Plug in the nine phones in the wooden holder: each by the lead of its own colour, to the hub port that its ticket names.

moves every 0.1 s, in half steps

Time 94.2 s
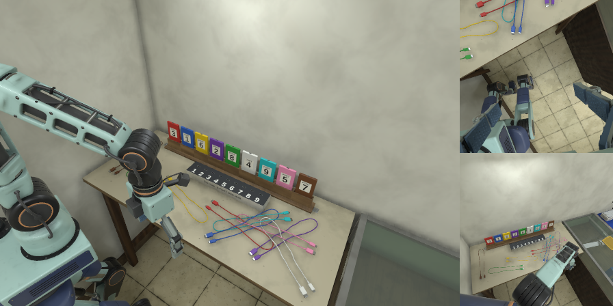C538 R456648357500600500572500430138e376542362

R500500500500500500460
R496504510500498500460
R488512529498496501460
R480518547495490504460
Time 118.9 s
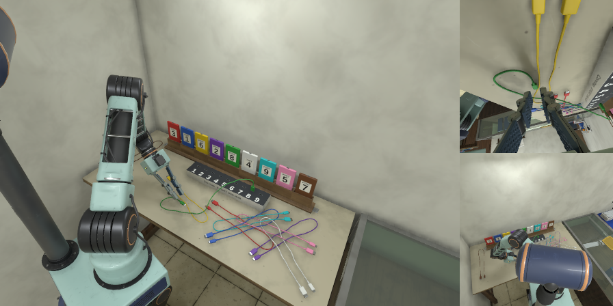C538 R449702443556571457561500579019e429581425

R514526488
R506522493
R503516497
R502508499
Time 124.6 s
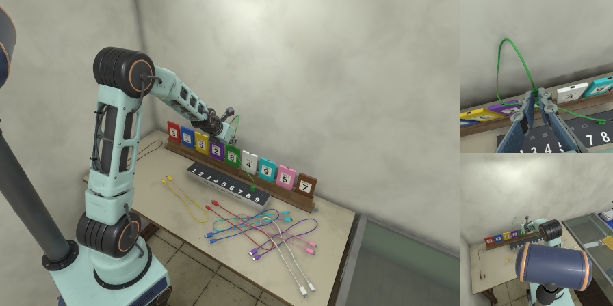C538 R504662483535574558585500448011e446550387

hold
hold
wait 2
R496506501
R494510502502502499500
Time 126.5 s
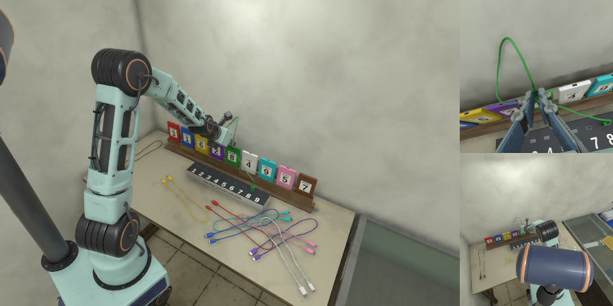C538 R503665483538570561585500447011e443552391

hold
R497532497
R497524499
R497516499
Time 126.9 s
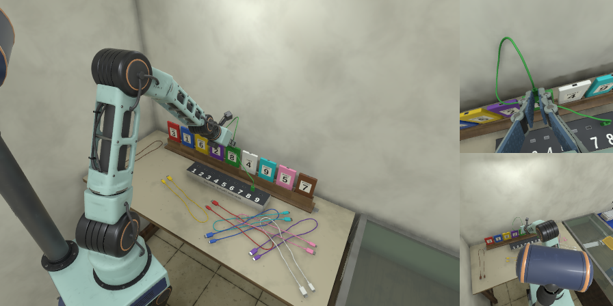C538 R503665483537571560585500447011e443552391

R497512499
R498508501
hold
R498508501
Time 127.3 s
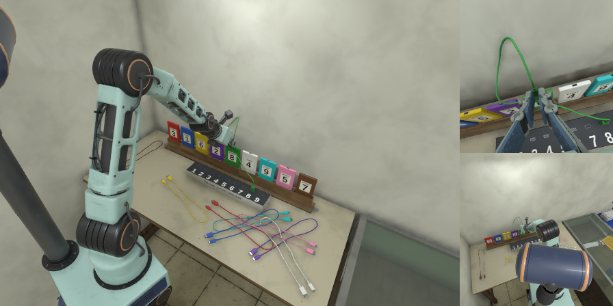C538 R503665483537572558585500447011e444552390

R497508499
hold
R497506499
R497502499
R497496499
R500490500
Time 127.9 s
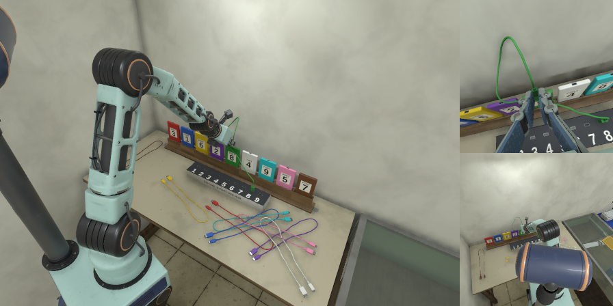C538 R503664483536573558585500447011e444551389

R501486502
R500490500
R500496500
hold
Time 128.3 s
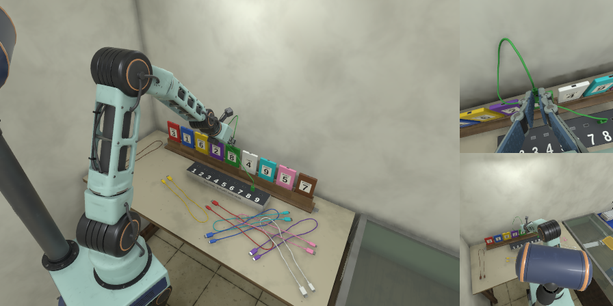C538 R503662483536573558585500447011e444551388

hold
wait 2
R501500502490500506500
R503498501481500512500
R505494502478500515500
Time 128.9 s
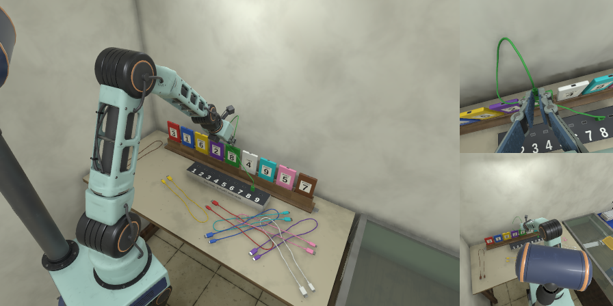C538 R503662483533579552585500447011e447551387

R503494501478498515500
R501496502478498515500
R501496502479500513500
R501502502486500508500
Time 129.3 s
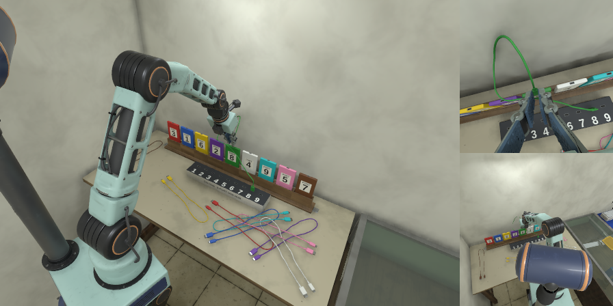C538 R504661484524589539585500448011e454553389

R498506501
R500510500
R500510500
R500508500
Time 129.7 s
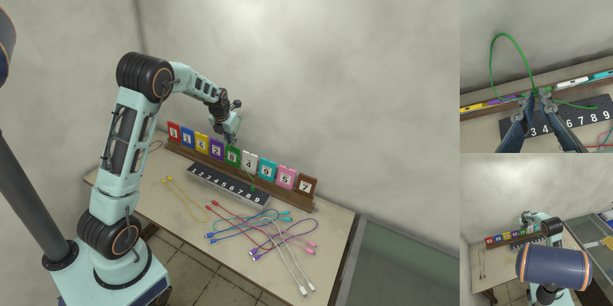C538 R503663484522590536585500448011e455554390

hold
hold
hold
R500506500
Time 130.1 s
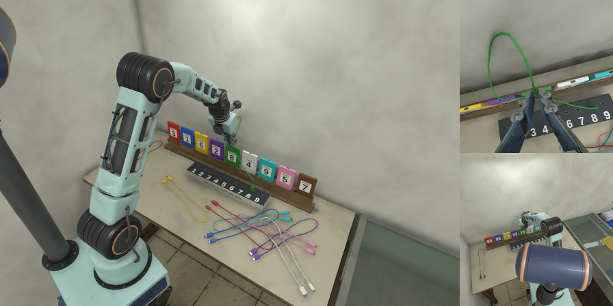C538 R503663484523590536585500448011e455554390

R500510500
R500514500
R498514501
R497516499
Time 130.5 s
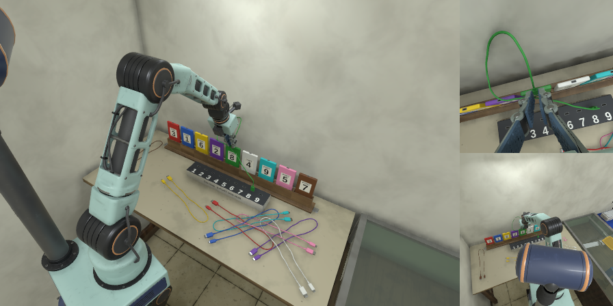C538 R503665484523590537585500448011e455555391

hold
R499518498
R499516498
R500508500
R500500500
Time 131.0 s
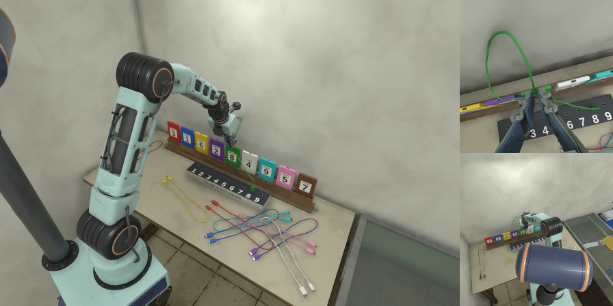C538 R503665484523590537585500448011e455555391

R501496502
R501492502
R500492500
R500496500
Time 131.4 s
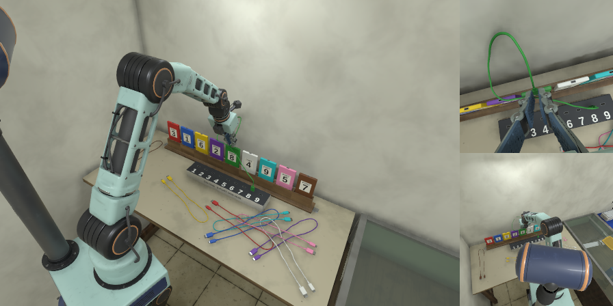C538 R503663484523590536585500448011e455554390

hold
hold
R500494500
R500488500
R500486500
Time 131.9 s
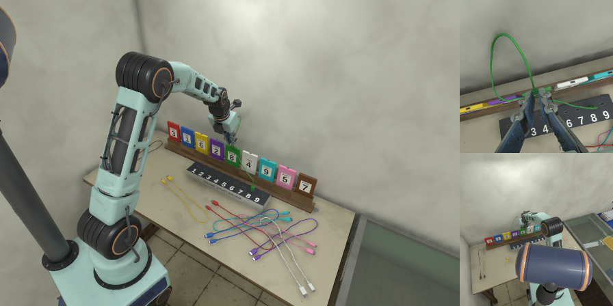C538 R503662484523590536585500448011e455554390

R500486500
hold
hold
R500500500
hold
